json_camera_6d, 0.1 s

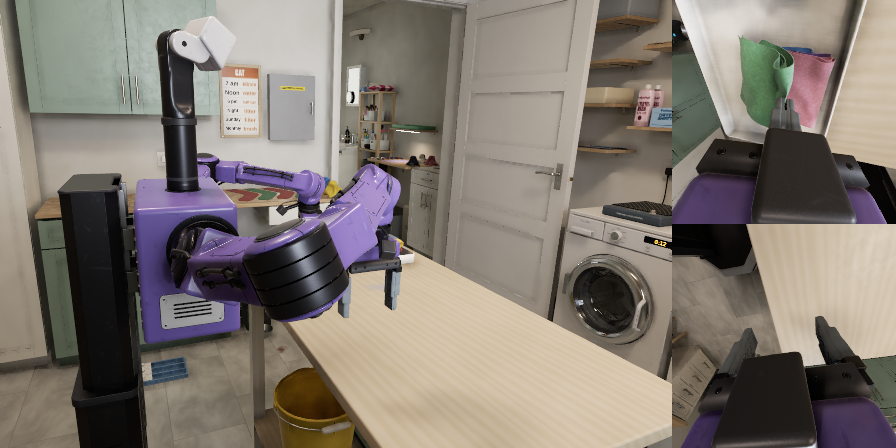R 57 147 835, -3 97 24, 91 -7 40, 85. L -96 62 1501, -8 88 48, 20 48 -85, 1. Base. Camera 1357, 2 -97 -24
{"right": {"position": [0.057, 0.147, 0.835], "rotation": [-0.404, -0.231, 0.885, 0.914, -0.072, 0.399], "gripper": 0.085}, "left": {"position": [-0.096, 0.062, 1.501], "rotation": [0.976, -0.031, 0.216, 0.204, 0.482, -0.852], "gripper": 0.001}, "base": [0.000, 0.000, 0.000]}

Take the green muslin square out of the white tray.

{"right": {"position": [0.057, 0.147, 0.835], "rotation": [-0.404, -0.231, 0.885, 0.914, -0.073, 0.399], "gripper": 0.085}, "left": {"position": [-0.098, 0.042, 1.502], "rotation": [0.967, -0.036, 0.251, 0.241, 0.434, -0.868], "gripper": 0.000}, "base": [0.000, 0.000, 0.000]}
